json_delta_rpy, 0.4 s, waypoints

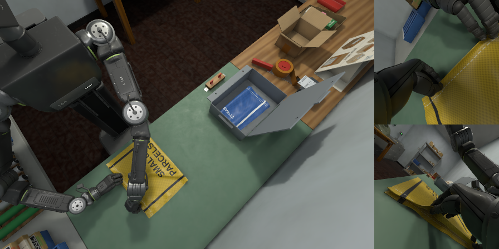R 407 -126 25, 0 55 -84, 0 84 55, 0, tips 13 34 106, 18 44 106, 3 43 106, -11 39 103, -23 40 92. L 566 -126 23, 16 15 -98, -5 99 14, 0, tips 15 -35 103, 18 -47 104, 4 -46 104, -11 -44 103, -24 -45 91. Base. Camera 691 87 951, -26 23 -94, 67 74 -1

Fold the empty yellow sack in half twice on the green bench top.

{"right": {"position": {"x": 4.9, "y": 0.4, "z": 1.6}, "rotation": {"roll": 0.3, "pitch": 0.0, "yaw": 0.0}, "thumb": {"thumb_x": 0.8, "thumb_y": 18.7, "thumb_z": -5.6}, "index": {"index_x": -1.2, "index_y": -8.7, "index_z": -2.2}, "middle": {"middle_x": 0.2, "middle_y": -4.8, "middle_z": -2.2}, "ring": {"ring_x": 0.0, "ring_y": 0.2, "ring_z": -0.5}, "little": {"little_x": -0.4, "little_y": 0.3, "little_z": -0.1}}, "left": {"position": {"x": 7.4, "y": 0.5, "z": 1.8}, "rotation": {"roll": -1.3, "pitch": -0.7, "yaw": 0.1}, "thumb": {"thumb_x": -0.8, "thumb_y": -4.2, "thumb_z": -1.5}, "index": {"index_x": -0.2, "index_y": 2.2, "index_z": -0.7}, "middle": {"middle_x": 0.1, "middle_y": 1.7, "middle_z": -0.8}, "ring": {"ring_x": 0.0, "ring_y": -0.8, "ring_z": 0.0}, "little": {"little_x": 0.1, "little_y": -0.3, "little_z": 0.0}}, "base": {"forward": 0.1, "left": -0.1, "turn_left": 0.0}}
